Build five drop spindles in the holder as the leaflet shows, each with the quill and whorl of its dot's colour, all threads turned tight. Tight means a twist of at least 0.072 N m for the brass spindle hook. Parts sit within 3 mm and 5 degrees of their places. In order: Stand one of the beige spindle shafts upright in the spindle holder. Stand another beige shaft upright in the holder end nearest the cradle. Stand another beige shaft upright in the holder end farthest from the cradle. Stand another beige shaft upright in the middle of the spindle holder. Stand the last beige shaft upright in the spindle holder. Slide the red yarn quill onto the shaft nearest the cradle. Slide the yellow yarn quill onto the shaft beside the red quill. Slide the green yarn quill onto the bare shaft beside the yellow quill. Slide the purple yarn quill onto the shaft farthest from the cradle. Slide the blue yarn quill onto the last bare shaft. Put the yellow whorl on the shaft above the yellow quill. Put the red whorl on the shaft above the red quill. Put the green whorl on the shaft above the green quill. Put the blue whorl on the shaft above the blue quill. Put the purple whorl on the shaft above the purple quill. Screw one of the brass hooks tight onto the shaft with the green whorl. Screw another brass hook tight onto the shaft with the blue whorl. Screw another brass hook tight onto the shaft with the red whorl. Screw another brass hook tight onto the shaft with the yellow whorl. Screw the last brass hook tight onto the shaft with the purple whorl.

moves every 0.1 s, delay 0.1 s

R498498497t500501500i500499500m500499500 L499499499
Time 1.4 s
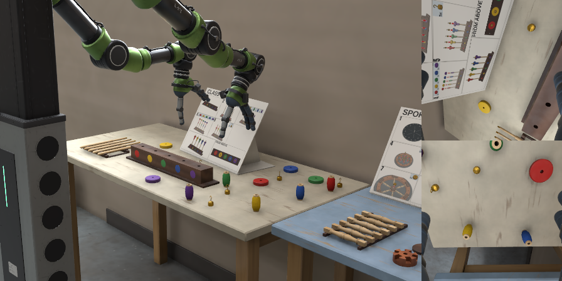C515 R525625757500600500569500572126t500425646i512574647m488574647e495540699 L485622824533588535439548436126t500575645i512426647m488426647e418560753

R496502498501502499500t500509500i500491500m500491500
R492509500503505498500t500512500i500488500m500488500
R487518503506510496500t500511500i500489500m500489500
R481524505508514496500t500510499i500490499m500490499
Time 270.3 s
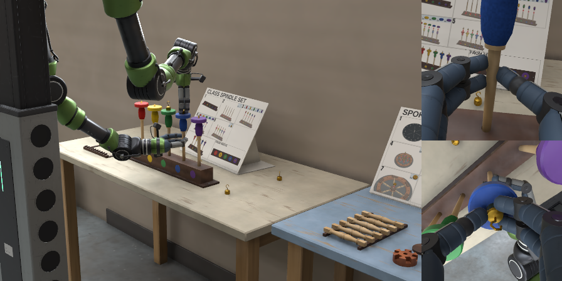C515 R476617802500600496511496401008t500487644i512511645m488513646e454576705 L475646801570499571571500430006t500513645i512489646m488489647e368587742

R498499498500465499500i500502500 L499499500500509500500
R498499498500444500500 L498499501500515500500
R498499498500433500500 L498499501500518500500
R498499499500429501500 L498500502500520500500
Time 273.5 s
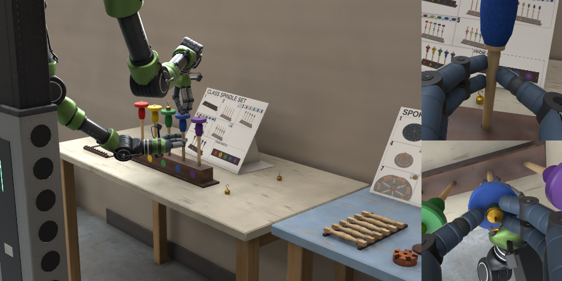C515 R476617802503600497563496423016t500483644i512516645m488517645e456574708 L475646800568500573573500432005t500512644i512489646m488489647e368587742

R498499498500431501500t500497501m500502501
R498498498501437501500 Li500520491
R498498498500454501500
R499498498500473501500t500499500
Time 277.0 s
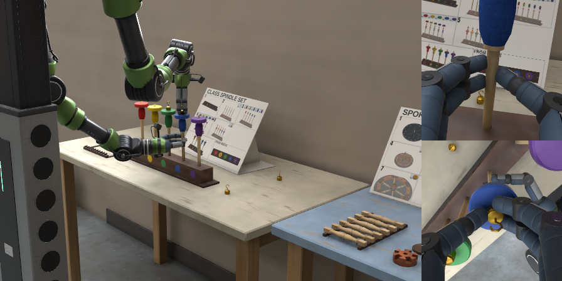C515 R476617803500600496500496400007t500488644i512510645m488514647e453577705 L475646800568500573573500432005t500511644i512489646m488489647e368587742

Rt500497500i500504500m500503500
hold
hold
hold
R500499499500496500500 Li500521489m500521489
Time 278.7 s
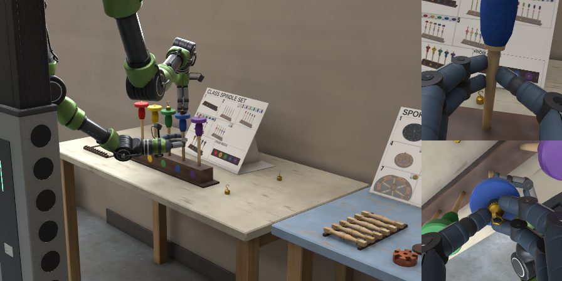C515 R475616803500600497513497401002t500492642i512515646m488506643e453577705 L475646800568500573573500432005t500512644i512489646m488489646e368587742

R500502499t500495501i500503500m500506501
Rt500495501i500504500m500506501
hold
hold
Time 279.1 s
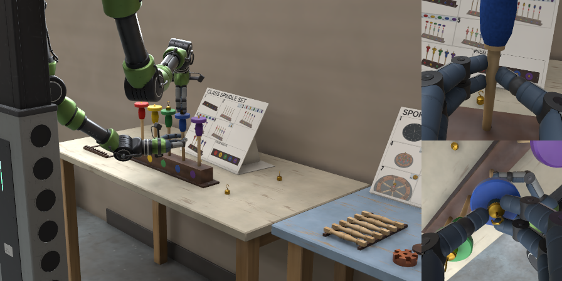C515 R475616803500600498500498400009t500488643i512518646m488510644e453577705 L475646801568500573573500432005t500512644i512489646m488489646e368587742

R500500498m500502500
R501499498i500499500m500502500 Lt500484493i500517492m500517492
Ri500498500 Lt500494498i500506498m500506498
R502499499t500499502i500497501m500502503 Lt500501500i500499500m500499500
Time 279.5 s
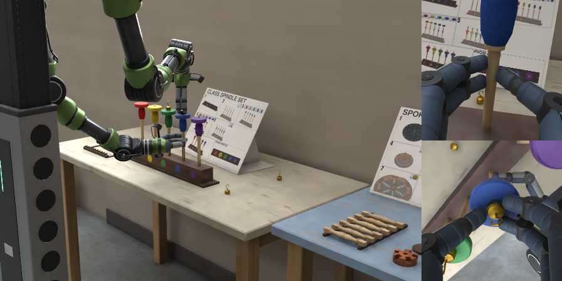C515 R476617803500600498500498400013t500486644i512519646m488513644e453577704 L475646800568500573573500432005t500512644i512489646m488489646e368587742

Ri500496501m500501502 Lt500502500i500498500m500498500
R501499499t500499501i500499500m500502501 Lt500503500i500497500m500497500
R501499499t500508497i500493498m500494498 Lt500503500i500496500m500496500
Rt500499500i500498500m500499500 Lt500509501i500491500m500491500
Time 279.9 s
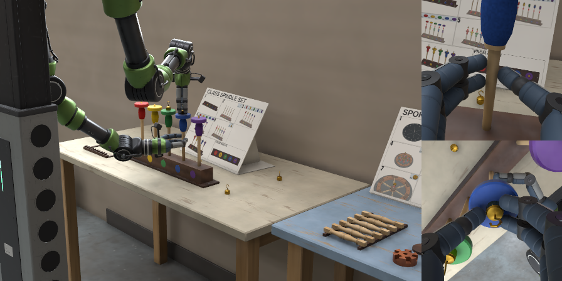C515 R476617803500600498500498400013t500485645i512516647m488515646e453577704 L475646800568500573573500432011t500515644i512486647m488487647e368587742

Lt500506501
Lt500505501
hold
hold
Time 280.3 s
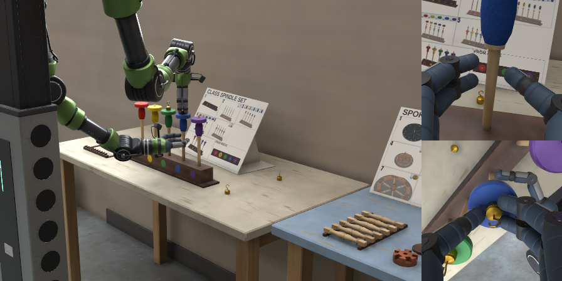C515 R476617803500600498500498400013t500484645i512514647m488514647e453577705 L475646800568500573573500432027t500522646i512478647m488478647e368587742

Lt500501500
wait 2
R500500497
L499499498
R500499497 L493499492
Rt500496500i500504500m500505500 L487499486
Rt500494500i500506500m500506500 L485500484
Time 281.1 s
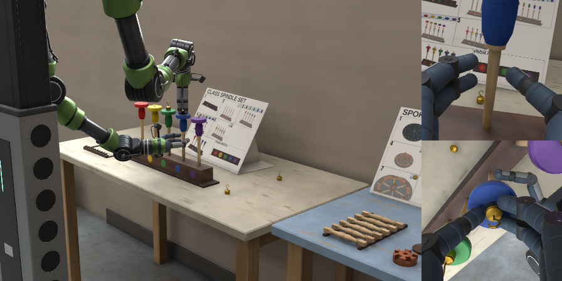C515 R477617802500600498500498400013t500484645i512514647m488514647e453577704 L475646800568500573573500432028t500523646i512478647m488478647e367587741

R499499498 L487499486
L492499491
hold
R500499499m500501500
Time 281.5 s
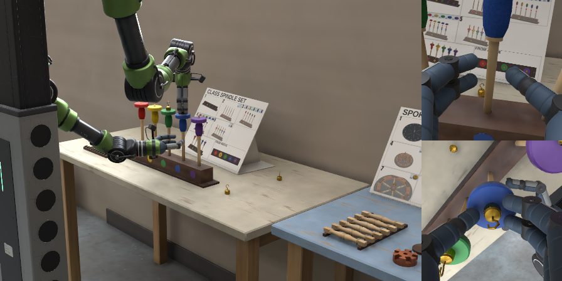C515 R476617802500600498500498400024t500479645i512520647m488520647e453577704 L470646795568500573573500432028t500523646i512478647m488478647e362588738

R500496499 L500499499
R500485499
R500474499
R499471499
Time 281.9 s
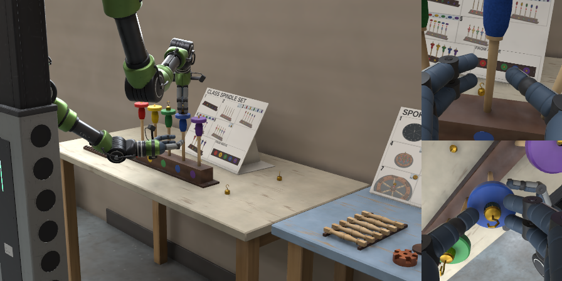C515 R477615802500600498500498400025t500478645i512520647m488520647e453577704 L470646795568500573573500432028t500523646i512478647m488478647e362588738

R499475499
R499485499
R500492499
hold
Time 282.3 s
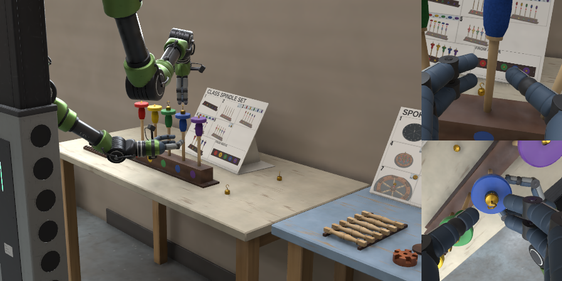C515 R476607802500600498500498400025t500478645i512520647m488520647e453576706 L470646795568500573573500432028t500523646i512478647m488478647e362588738

R500499499
hold
R501499498t500498500i500503500m500503500 L498499498
R508496495 L488500493
R517494490t500498500m500502500 L475501488
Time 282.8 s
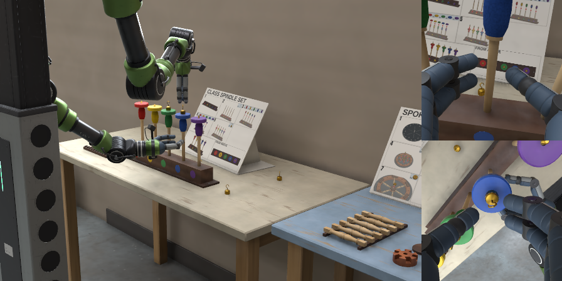C515 R477606802500600498500498400026t500478645i512521647m488521647e454576706 L470646795568500573573500432028t500523646i512478647m488478647e361588738

R524497484500501500500 L456504490500501500500
R526501481 L443505497
R522504482500501500500 L435506504500502500500
R517504486 L433507509
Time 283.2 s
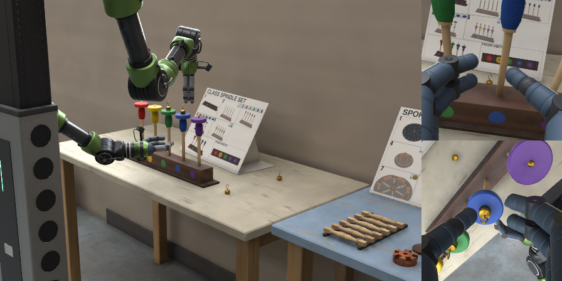C515 R484606798500600498499498400030t500476645i512523647m488523647e456577704 L457647792569500573573500431028t500523646i512478647m488478647e352587733

R509503491 L435508511500502500500
L438508512
R501500498 L441508512500501500500
L443508512501501500500
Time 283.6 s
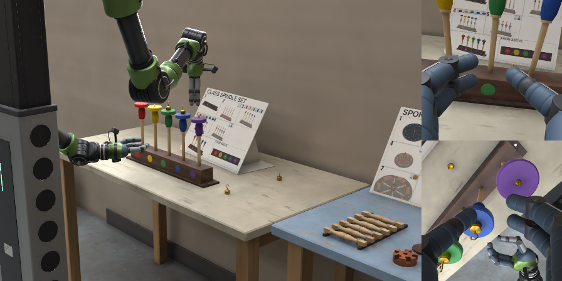C515 R488607794500600498499498400030t500476645i512523647m488523647e457578702 L435650796571500571571500429028t500523646i512478647m488478647e348586722

L444508512501501500500
L443507513501501500500
L444507513500501500500
L446507513
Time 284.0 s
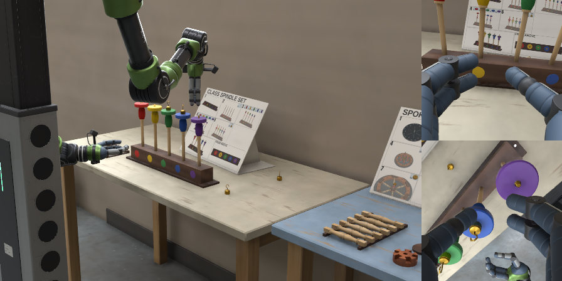C515 R488607794500600498499498400030t500476645i512523647m488523647e457578702 L415653799572500569569501428028t500523646i512478647m488478647e358586719

L451506512500501499500
L462504509
L473502507
L486500504
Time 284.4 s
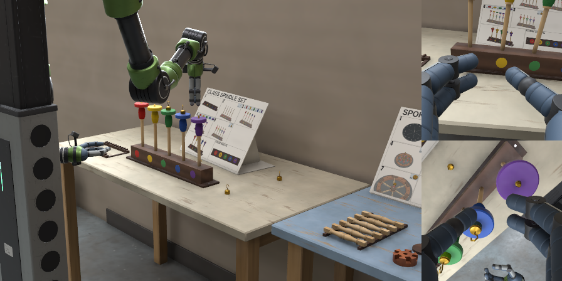C515 R488607794500600498499498400030t500476645i512523647m488523647e457578702 L398655803573500568568500427028t500523646i512478647m488478647e363587728

L493499502
hold
hold
hold
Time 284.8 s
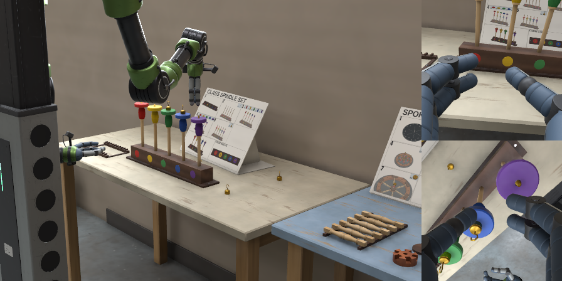C515 R488607794500600498499498400030t500476645i512523647m488523647e457578702 L394656804573500568568500427028t500523646i512478647m488478647e363587730

B501500500
L500500499 B507503500
B518508500
B530513500
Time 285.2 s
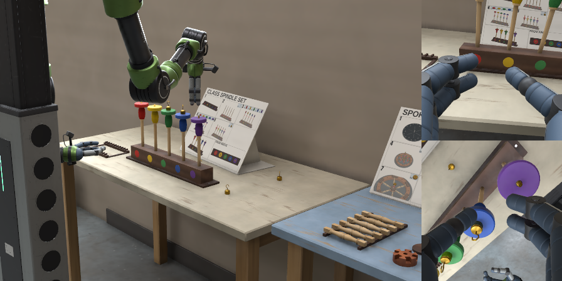C515 R489606795500600498499498400030t500476645i512523647m488523647e457578703 L395655805573499569569500427028t500523646i512478647m488478647e363587731

B541517500
B549520500
B553522500
R501501501 B554522500
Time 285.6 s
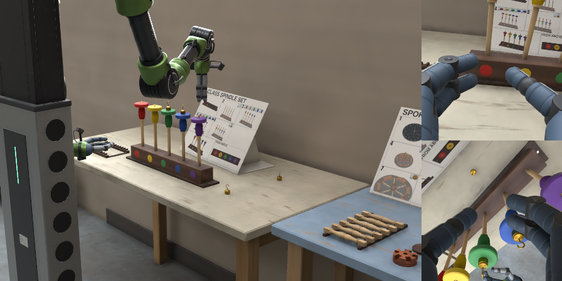C515 R495607814500600498499498400030t500476645i512523647m488523647e463577719 L401656824573500569569500427028t500523646i512478647m488478647e369587748

B553522500
B549520500
L499498497 B541517500
B532513500
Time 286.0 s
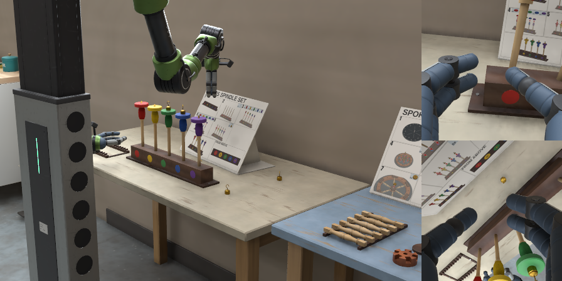C515 R504607837500600497499497400030t500476645i512523647m488523647e471578741 L410656846573500569569500427028t500523646i512478647m488478647e377587770

B521509500
hold
hold
hold
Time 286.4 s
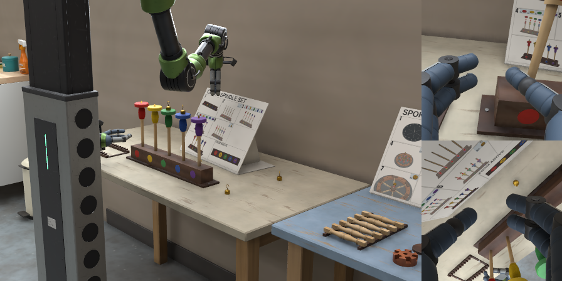C515 R506607844500600497499497400030t500476645i512523647m488523647e475578751 L412656854573500569569500427028t500523646i512478647m488478647e381587780

hold
hold
hold
hold
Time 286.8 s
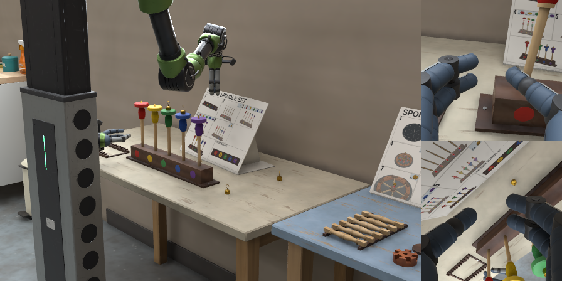C515 R506607843500600498499498400030t500476645i512523647m488523647e475578751 L412655853573500569569500427028t500523646i512478647m488478647e380587779

hold
hold
hold
hold
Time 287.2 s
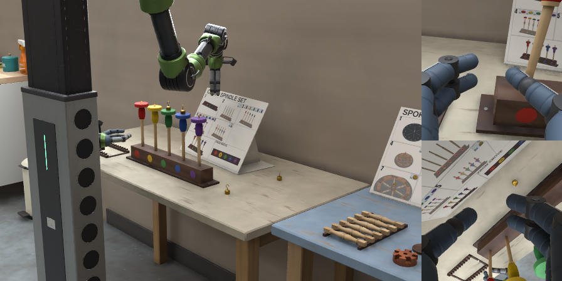C515 R506607844500600497499497400030t500476645i512523647m488523647e475578751 L412656853573500569569500427028t500523646i512478647m488478647e380587780

hold
hold
R507505491
R514510481
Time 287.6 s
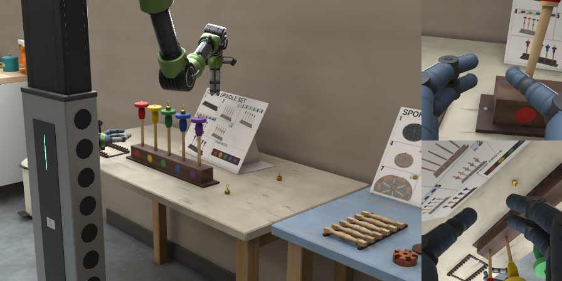C515 R506607844500600498499498400030t500476645i512523647m488523647e475578751 L412656853573500569569500427028t500523646i512478647m488478647e380587780

R523517468
R530521461501500500500
R535526456501501500500
R536527454
